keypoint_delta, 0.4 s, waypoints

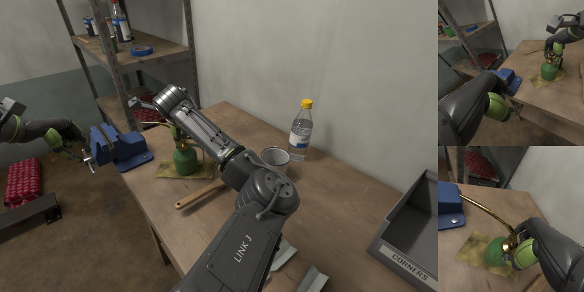R -131 418 582, -9 100 2, 17 -1 98, 20, tips 15 23 124, 17 70 125, 7 45 63, -10 42 56, -22 42 51. L -363 348 459, 40 92 2, -12 8 -99, 12, tips 15 -28 125, 15 -66 126, 7 -43 74, -10 -40 66, -21 -39 59. Camera 529, -2 60 80, 100 4 0

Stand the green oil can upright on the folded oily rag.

R499501500500500495502500504t500497500i500503500m500500501r500500500l500500500 L500500500500500501500500501t500500500i500500499m500499499l500500500
